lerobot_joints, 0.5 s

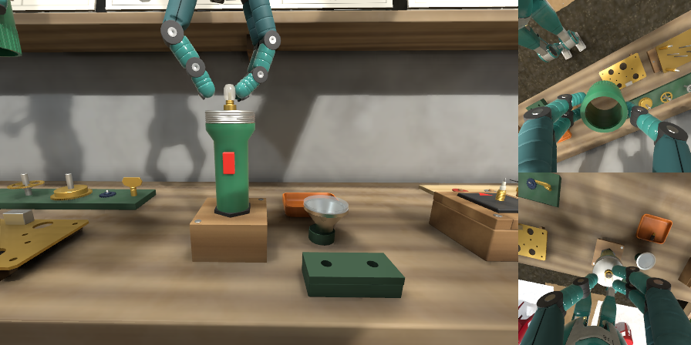R joints 147 40 -97 94 123 -78 152, 445 37 186, 0 2 -100, 28 -96 -2, 19, tips 0 -18 146, 12 18 147, -12 18 147. L joints 152 89 -97 118 -58 95 118, 401 239 248, 0 0 -100, 52 85 0, 51, tips 0 34 145, 12 -33 147, -12 -33 147. Torso joints 380. Base. Head 0 14. Camera 188 0 153, 97 0 -24, 0 -100 0
{"right_j1.pos": 147.5, "right_j2.pos": 40.3, "right_j3.pos": -96.8, "right_j4.pos": 94.4, "right_j5.pos": 123.0, "right_j6.pos": -77.7, "right_j7.pos": 151.8, "right_grip.pos": 15, "right_thumb_x.pos": 0.0, "right_thumb_y.pos": -18.0, "right_thumb_z.pos": 145.6, "right_index_x.pos": 11.5, "right_index_y.pos": 18.4, "right_index_z.pos": 146.8, "right_middle_x.pos": -11.5, "right_middle_y.pos": 18.3, "right_middle_z.pos": 146.6, "left_j1.pos": 152.1, "left_j2.pos": 88.5, "left_j3.pos": -97.0, "left_j4.pos": 118.3, "left_j5.pos": -57.9, "left_j6.pos": 95.1, "left_j7.pos": 117.9, "left_grip.pos": 40, "left_thumb_x.pos": 0.0, "left_thumb_y.pos": 34.4, "left_thumb_z.pos": 145.5, "left_index_x.pos": 11.5, "left_index_y.pos": -33.5, "left_index_z.pos": 146.5, "left_middle_x.pos": -11.5, "left_middle_y.pos": -33.2, "left_middle_z.pos": 146.7, "t1.pos": 379.7, "forward.pos": 0.0, "left.pos": 0.0, "turn_left.pos": 0.0, "pan.pos": -0.1, "tilt.pos": 14.0}

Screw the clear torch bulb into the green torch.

{"right_j1.pos": 140.2, "right_j2.pos": 41.3, "right_j3.pos": -87.0, "right_j4.pos": 95.8, "right_j5.pos": 116.2, "right_j6.pos": -84.0, "right_j7.pos": 92.5, "right_grip.pos": 14, "right_thumb_x.pos": 0.0, "right_thumb_y.pos": -18.5, "right_thumb_z.pos": 145.3, "right_index_x.pos": 11.5, "right_index_y.pos": 17.5, "right_index_z.pos": 146.6, "right_middle_x.pos": -11.5, "right_middle_y.pos": 17.6, "right_middle_z.pos": 146.6, "left_j1.pos": 151.9, "left_j2.pos": 88.5, "left_j3.pos": -97.1, "left_j4.pos": 118.3, "left_j5.pos": -58.0, "left_j6.pos": 94.9, "left_j7.pos": 117.9, "left_grip.pos": 28, "left_thumb_x.pos": 0.0, "left_thumb_y.pos": 12.1, "left_thumb_z.pos": 140.1, "left_index_x.pos": 11.5, "left_index_y.pos": -15.4, "left_index_z.pos": 142.5, "left_middle_x.pos": -11.5, "left_middle_y.pos": -16.0, "left_middle_z.pos": 143.2, "t1.pos": 380.5, "forward.pos": -0.2, "left.pos": 0.1, "turn_left.pos": 0.0, "pan.pos": -0.1, "tilt.pos": 13.9}
